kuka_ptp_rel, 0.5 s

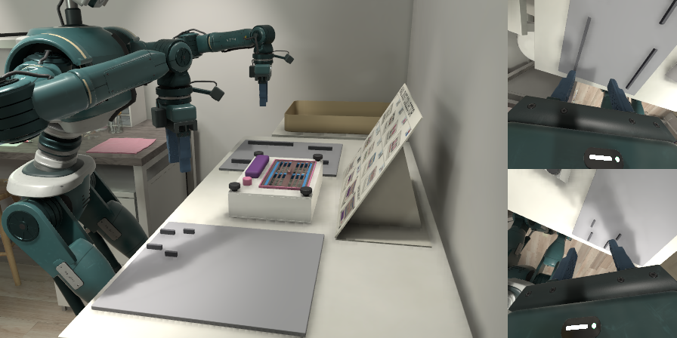R joints 79 78 -67 128 -84 101 21, 336 -313 171, 0 0 -100, 50 -87 0, 60. L joints 93 58 -85 91 -88 98 -150, 490 338 172, 0 0 -100, -5 -100 0, 60. Torso joints 354. Base. Camera 534 -1227 462, -5 95 -32, 100 5 -2

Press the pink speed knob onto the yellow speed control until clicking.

END
